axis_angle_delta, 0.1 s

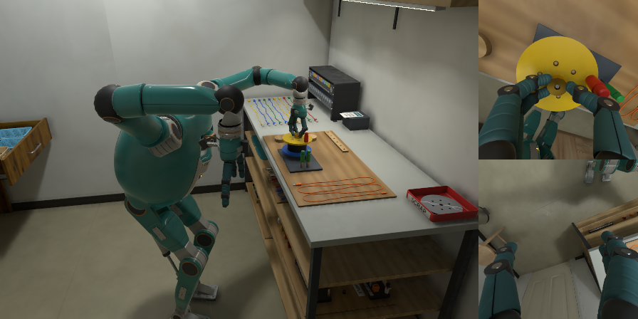R 368 -485 296, 0 0 -100, 0 100 0, 126, tips 0 -75 146, 12 74 147, -12 74 147. L 496 303 130, 0 0 -100, 66 -75 0, 20, tips 0 19 144, 12 -18 145, -12 -19 145. Base. Camera 569 -1283 785, -20 87 -45, 98 21 -2

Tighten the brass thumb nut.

right position: 0.0 0.0 0.0
left position: -0.1 0.1 0.1; rotation: 0.02 -0.01 -1.00 27.0; gripper: 0.6; thumb: 0.0 -2.6 -1.3; index: 0.0 1.8 -0.7; middle: 0.0 2.0 -0.8
base: 0.0 0.0 0.0
